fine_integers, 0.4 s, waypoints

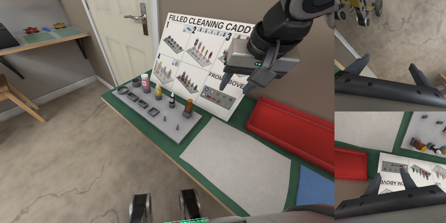R 365 -218 152, 31 -11 -95, 33 94 0, 52. L 272 419 135, 0 0 -100, 0 100 0, 110. Base. Head -5 48. Camera 119 -7 343, 67 -6 -74, -9 -100 0
36528,-21751,15216,4769,27718,-760,5246,27239,41882,13539,-12,-31415,21,11000,0,0,0,-863,8371

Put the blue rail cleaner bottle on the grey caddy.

33760,-30545,15216,7155,27113,-1316,5246,27183,41842,13587,-12,-31417,5,11000,-1,0,-3,-868,8370
